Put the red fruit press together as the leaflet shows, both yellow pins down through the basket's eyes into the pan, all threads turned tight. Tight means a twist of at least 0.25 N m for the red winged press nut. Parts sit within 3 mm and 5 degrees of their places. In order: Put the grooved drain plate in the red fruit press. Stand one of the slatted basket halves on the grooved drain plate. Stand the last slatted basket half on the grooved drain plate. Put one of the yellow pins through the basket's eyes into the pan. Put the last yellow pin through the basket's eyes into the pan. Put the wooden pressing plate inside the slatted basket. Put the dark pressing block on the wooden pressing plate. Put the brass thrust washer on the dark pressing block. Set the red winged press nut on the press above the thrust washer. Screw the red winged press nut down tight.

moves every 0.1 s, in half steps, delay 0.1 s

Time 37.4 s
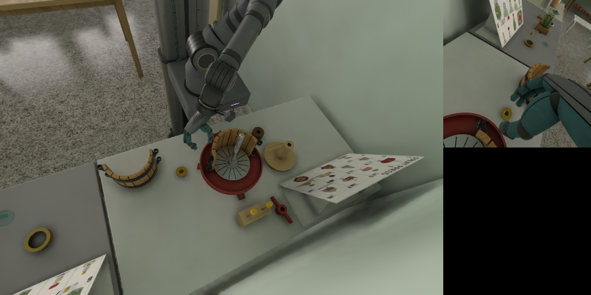C561 R502640328531594483409525467036t513515604i520563605m505564605e541572417

R455524466505456503500
R455524468505456503500
R453522468505454505500
R452524470505454505500
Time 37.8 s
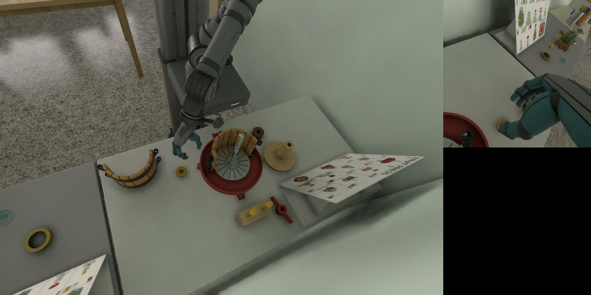C561 R493645322532595497422525442036t513515604i520563605m505564605e523561406

R452524472503456505500
R453522474503456503500
R453518474501456504500
R449518477501456506500
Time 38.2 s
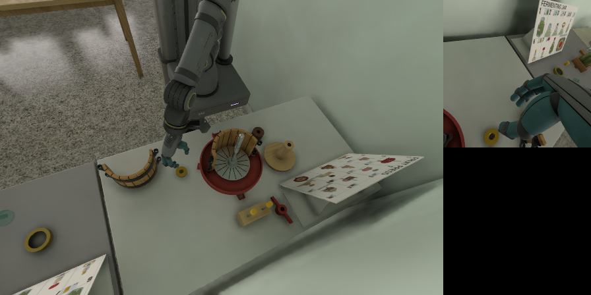C561 R485649318529595509440525424036t513515604i520563605m505564605e508559398

R449522477501456506500
R448524482501454506500
R449526483501454506500
R447524486502454508500
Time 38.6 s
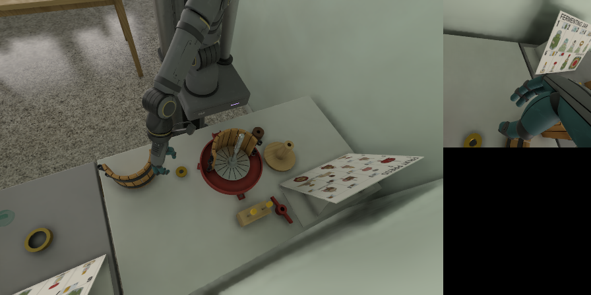C561 R476653315522596517462524411036t513515604i520563605m505564605e504561389

R447524486502456508500
R445522486502456508500
R445522486501456506500
R446522488502454508500
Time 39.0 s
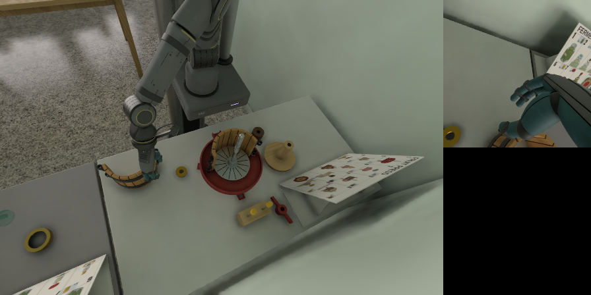C561 R466657313512597523487524404036t513515604i520563605m505564605e500565380

R448524488500454508500
R448524488500454508500
R448524488499456506500
R448522490502456508500
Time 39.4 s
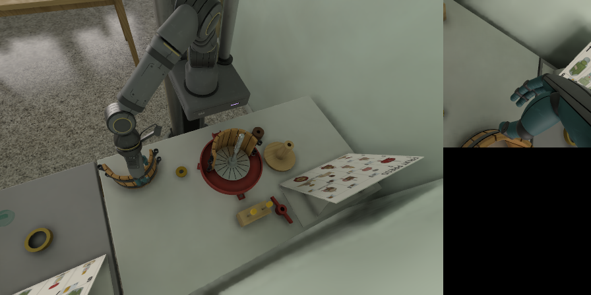C561 R457661311501597525513525404036t513515604i520563605m505564605e494570373

R450522489502458508500
R454520490502460508500
R463516492501468504500
hold
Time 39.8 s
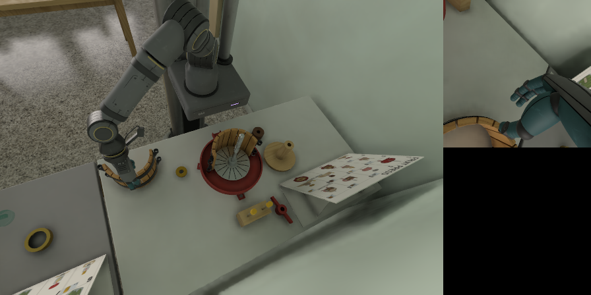C561 R448665309491596526535527410036t513515604i520563605m505564605e488576368

R491504498
hold
hold
hold
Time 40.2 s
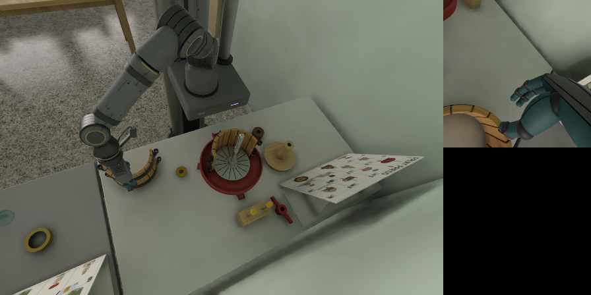C561 R446666309489596525540527412036t513515604i520563605m505564605e486577367

hold
hold
R502498500
R502498501
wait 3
R499514502500500502500t500504500i500495500m500495500
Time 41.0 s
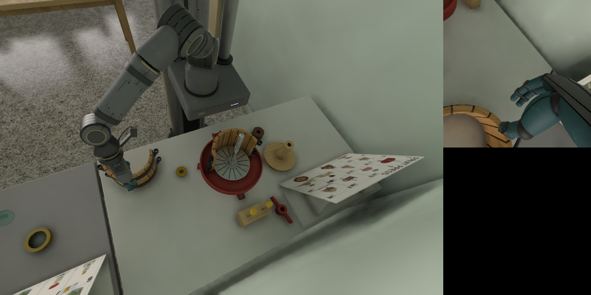C561 R446666309489596525540527412036t513515604i520563605m505564605e487576367

R496530507t500505500
R495546512i500495500m500495500
R493552514t500504500i500495500m500495500e492518483
R495552512t500504500i500495500m500495500
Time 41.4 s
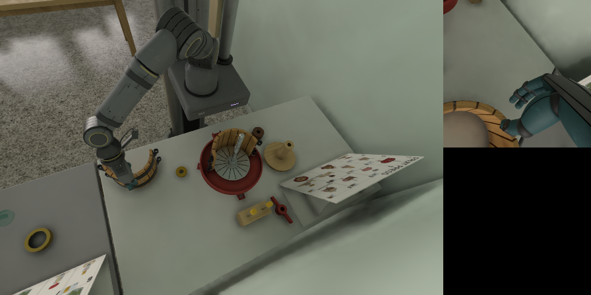C561 R445672311489596525539528412026t513520604i520558605m505558605e485578366

R494544510t500504500i500495500m500495500
R496528507t500504500i500494500m500495500
Rt500504500i500494500m500495500
Rt500504500i500494500m500495500
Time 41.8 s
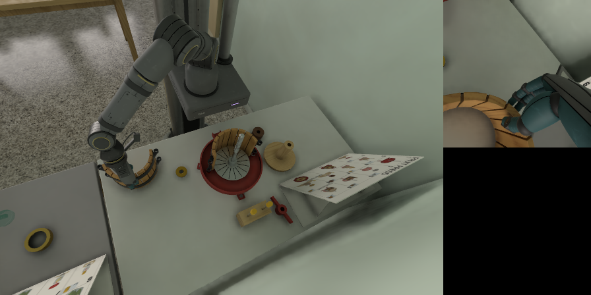C561 R444678312488596525540528412015t513524604i520551606m505552606e484580364

Rt500504500m500494500
Rt500505500i500500499m500494500
Rt500503499i499496499m500498499
Rt501512496i499493497m500495496
Rt502519492i498489496m499491494
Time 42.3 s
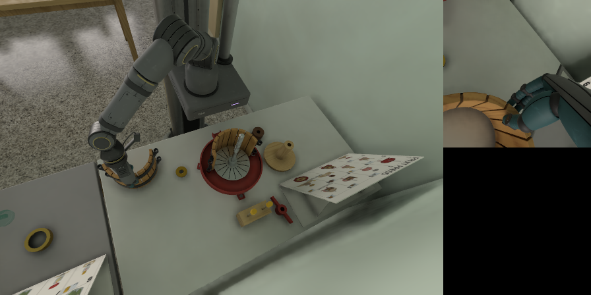C561 R444678312488596525539528412008t513527604i520548605m505548605e484580364

Rt502521492i498488496m499490495
Rt502521492
hold
hold
hold
Rt503521492
hold
hold
hold
Rt502521491
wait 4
R502480500
R502456500
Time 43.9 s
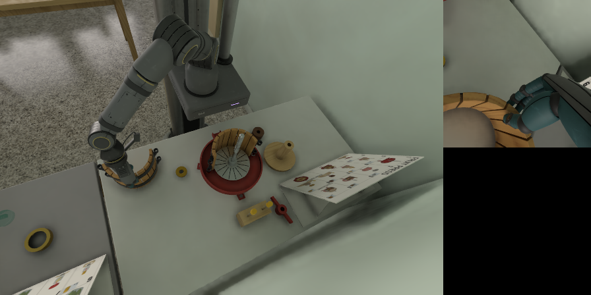C561 R444678312489596525539528412007t513527604i521547606m505547605e484580364

R503422497
R510396491
R527388477
R548394462
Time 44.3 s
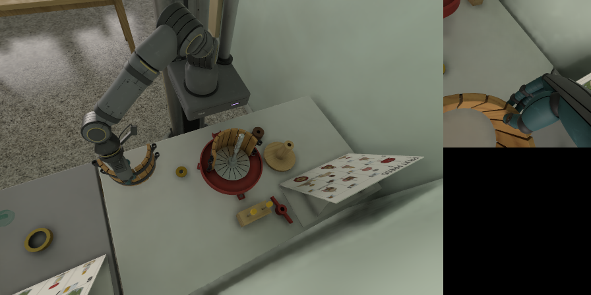C561 R445665311488596525540527412007t513527604i521547606m505547605e486576368

R571420444
R588446430
R597468423
R600478420
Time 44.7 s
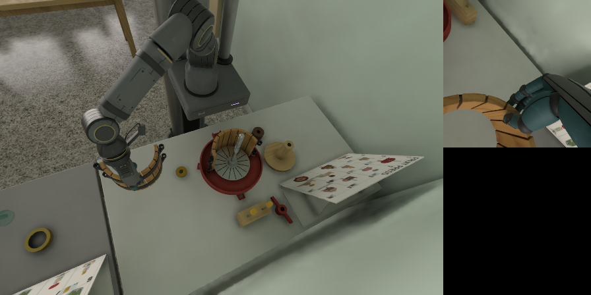C561 R459651300488596525539528412007t513527604i521547606m505548605e494573370

R603480424e543524475
R608482427
R613482438
R617480449
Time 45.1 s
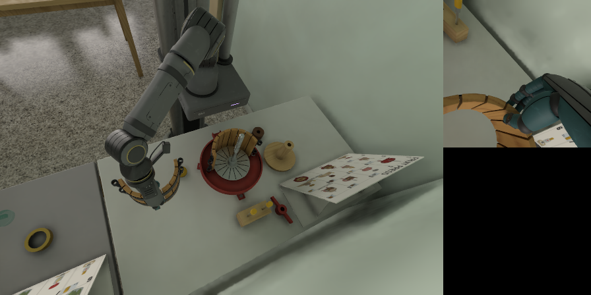C561 R478649287488596525539528412007t513527604i521547606m505548605e502577366

R621478465
R625478480
R627478498
R625478515
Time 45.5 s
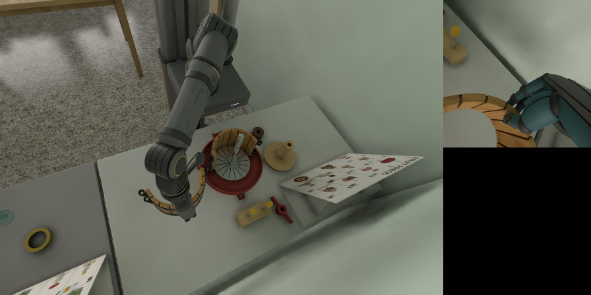C561 R496646282488596525539528412007t513527604i521547606m505548605e507577366

R623480532
R619478543
R615480553
R613480559e538472557
